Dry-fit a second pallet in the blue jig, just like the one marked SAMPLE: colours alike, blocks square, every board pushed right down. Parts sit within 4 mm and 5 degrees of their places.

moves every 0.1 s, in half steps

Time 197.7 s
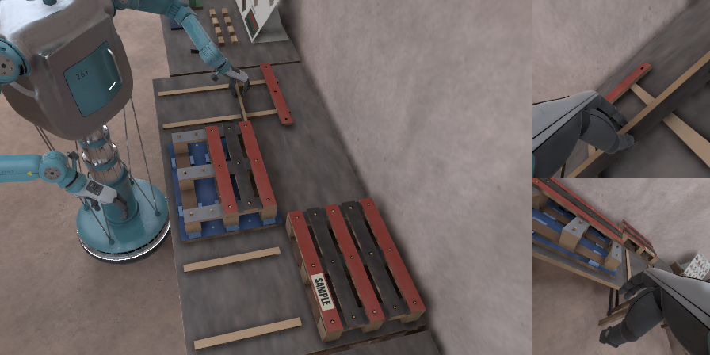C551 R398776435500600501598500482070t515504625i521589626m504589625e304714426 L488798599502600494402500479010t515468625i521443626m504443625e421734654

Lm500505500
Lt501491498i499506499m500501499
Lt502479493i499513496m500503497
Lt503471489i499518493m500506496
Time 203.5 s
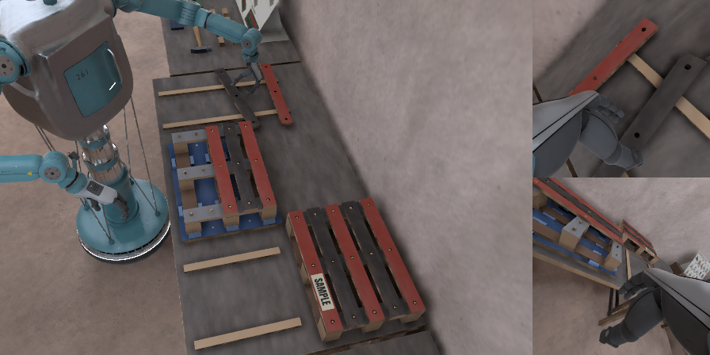C551 R399776435500600501598500482070t515504625i521589626m504589625e304714426 L491797609440578484424438479069t515496625i521412625m504411626e434732642

L487490498512490468500e472482549
L489494497512490468500
L489496497512490471500
L488500495512490471500
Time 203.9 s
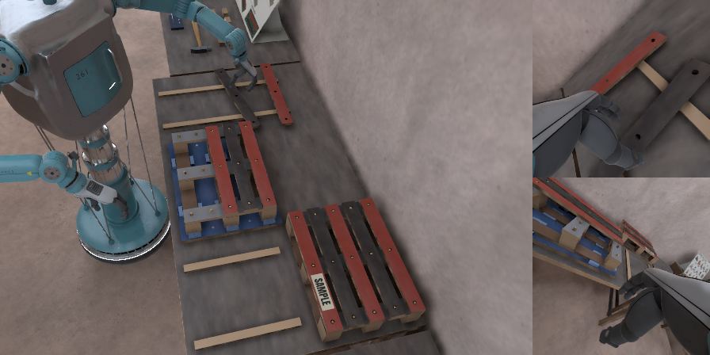C551 R398776435500600501598500482070t515504625i521589626m504589625e304714426 L489796608463592489414462467069t515496625i521412625m504411626e428729651

L489502497512490468500
L488506495512490468500
L487508498512490471500
L488510495512490471500
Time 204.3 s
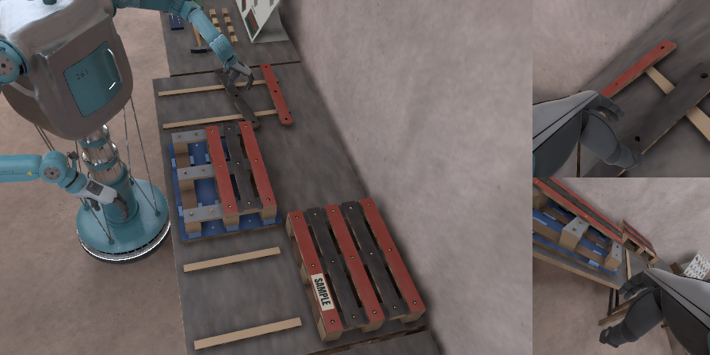C551 R398776435500600501598500482070t515504625i521589626m504589625e304714426 L487797608486599495410485459069t515496625i521412625m504411626e424729654

L490510495512490471500
L492506497507494481500
L497502500
hold
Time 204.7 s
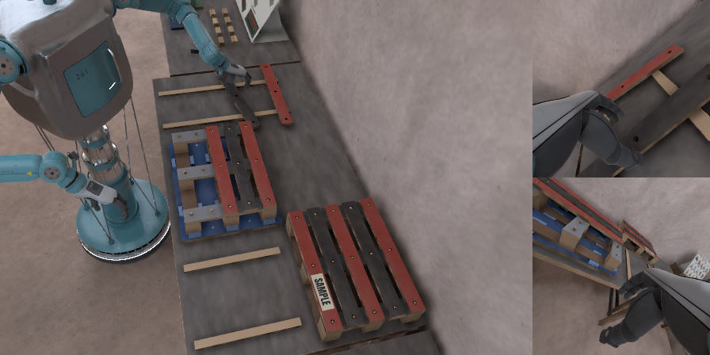C551 R398776435500600501598500482070t515504625i521589626m504589625e304714426 L486798607500600500411500454069t515496625i521412625m504411626e422732654

hold
L496528498500502500500t500499500i500502500m500503500
L493552498500504500500t500493500i500508500m500508500
L494546500t500490500i500512500m500512500
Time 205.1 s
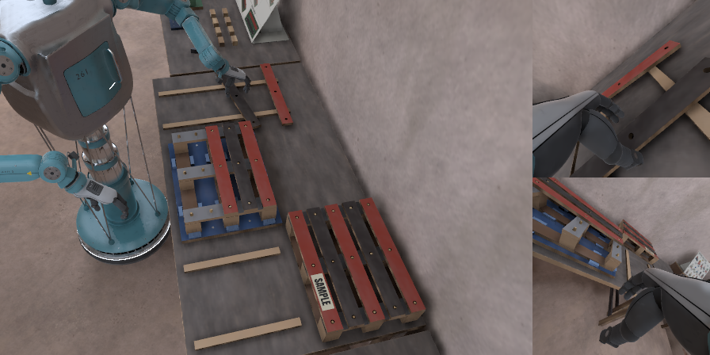C551 R398776435500600501598500482070t515504625i521589626m504589625e304714426 L486802607500600500411500455067t516495625i521413625m504413626e422734653

L499524501t500490500i500512500m500512500
L500508500t500490500i500511500m500511500
Lt499491500i500505500m500506500
L500500500t500500499i500501499m500501499
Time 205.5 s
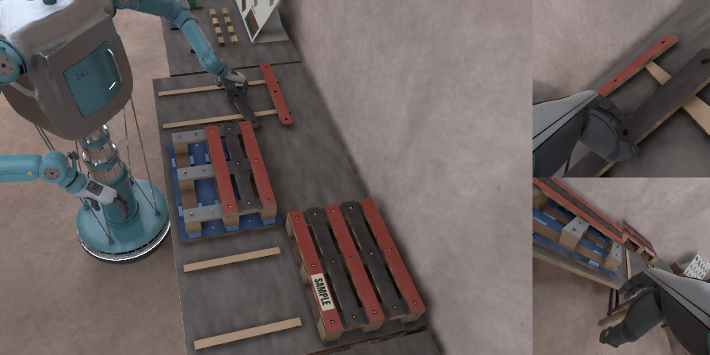C551 R398776435500600501598500482070t515504625i521589626m504589625e304714426 L485807607500600500410500456042t516484625i521427626m504427626e421736653

Lt500491498i500507498m500503498
Lt501480496i499514497m500507498
Lt502474494i499516496m500509497
hold
L500498500t502473493i500518495m501511497
L500492500t502474494i500518496
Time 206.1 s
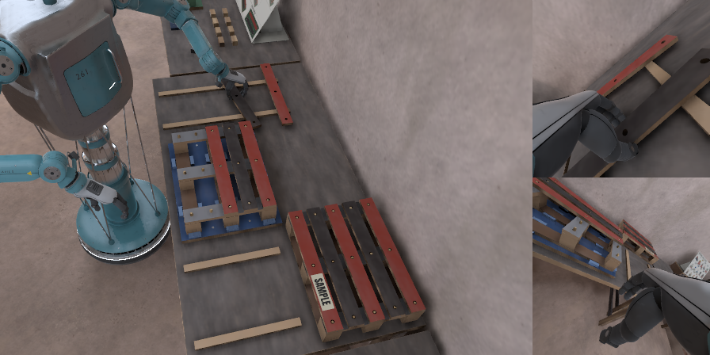C551 R398776435500600501598500482070t515504625i521589626m504589625e304714426 L485807607500600500410500456039t515482624i521428625m504428625e421736653

L500472500
L502450496t502476494i499516496m500510497
L509424484t502477495i499515496m500509498
L518406466499502501500t502479496i499513497m500508498e527476495
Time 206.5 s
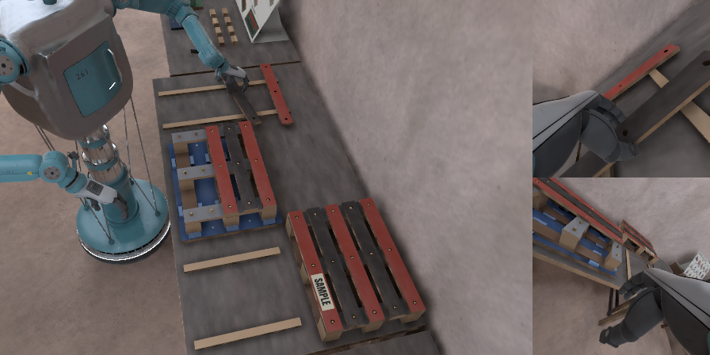C551 R398776435500600501598500482070t515504625i521589626m504589625e304714426 L486797606500600500410500456039t515483624i522429625m504428625e423732654

L526404448t502480496e535490477
L529416434500504500500t501482496i499512497m500507498e541508456
L532436418500504500500t501482497i499511498
L535454407500506500500t501483497
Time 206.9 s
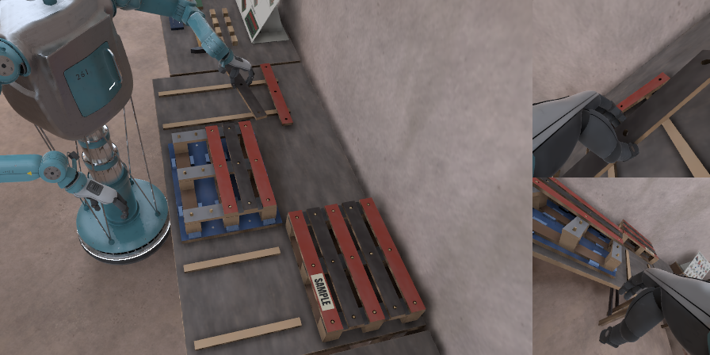C551 R398776435500600501598500482070t515504625i521589626m504589625e304714426 L492780593500600500409500458040t516483624i521429625m504428625e431733645

L533470396500506500500t501482497
L529484391500506500500
L522492389500504500500
L514496389500504500500
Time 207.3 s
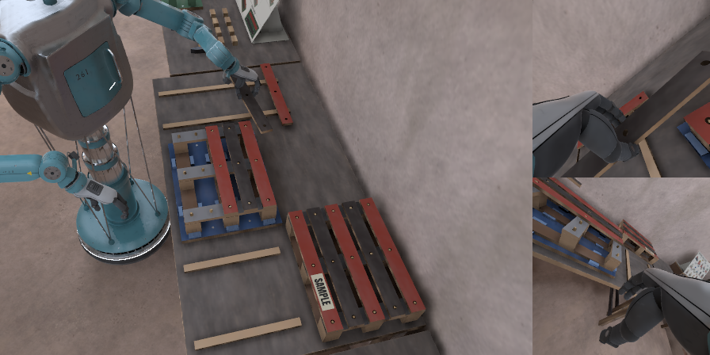C551 R398776435500600501598500482070t515504625i521589626m504589625e304714426 L498775570499600500408499461040t516483624i521429626m504428625e439738624

L505498386500506500500
L498498387499506499500e517498405
L491498388499506499500e511494407
L482496390500506497500t501483497e504494408
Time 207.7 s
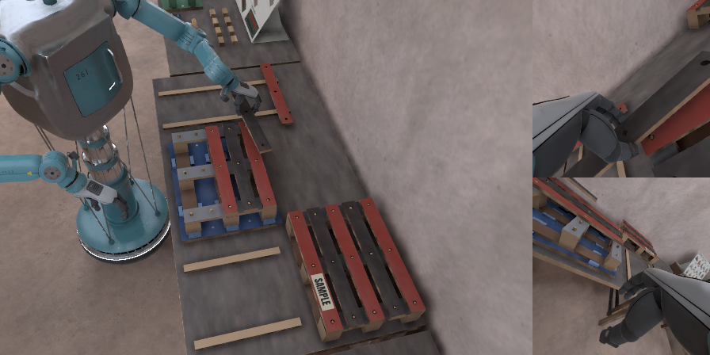C551 R398776435500600501598500482070t515504625i521589626m504589625e304714426 L498775546499600500406499465040t516483624i521429626m504428625e443738603

L472498391500506500500e497494409
L465496392500504500500e491492412
L458496396499504499500e485492414
L449496398499506499500e479492419
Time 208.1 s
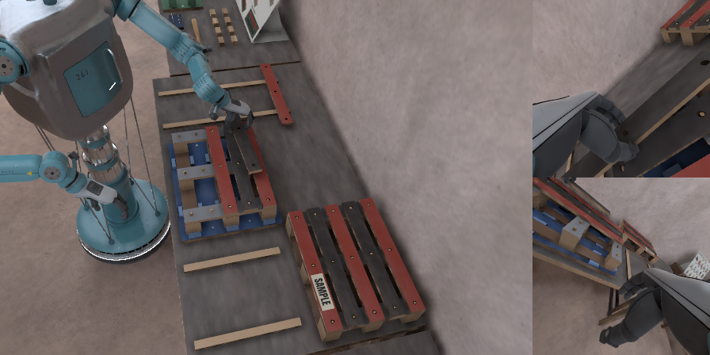C551 R398776435500600501598500482070t515504625i521589626m504589625e304714426 L492775526500600500405500468040t516483624i521429626m504429625e441737584

L443498403500506500500e475490421
L438498406500506500500e469490423
L430498410497506500500e467490427
L426500414497506500500e473478433
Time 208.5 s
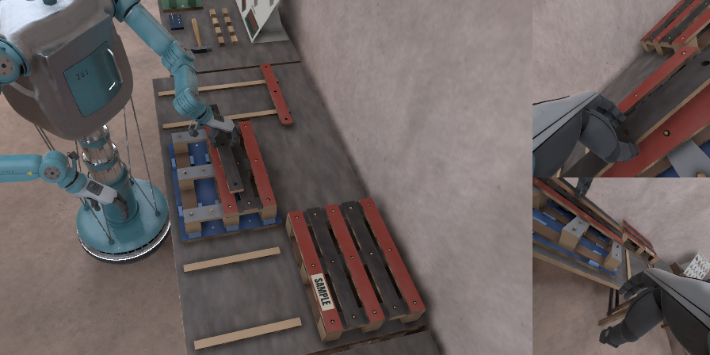C551 R398776435500600501598500482070t515504625i521589626m504589625e304714426 L477774503500600500404500473040t516483624i521429626m504429625e434735567

L428510422500504500500e478468439
L435520432500504500500e479468446
L453530453e482480462
L473532476499502501500e490490480
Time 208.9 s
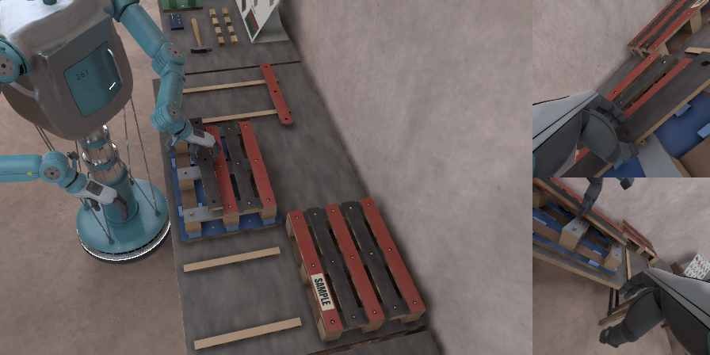C551 R398776435500600501598500482070t515504625i521589626m504589625e304714426 L464777490500600500403500475040t516483624i521429626m504429625e430729556

L491522492e498494491
L496510498e503494497
hold
hold
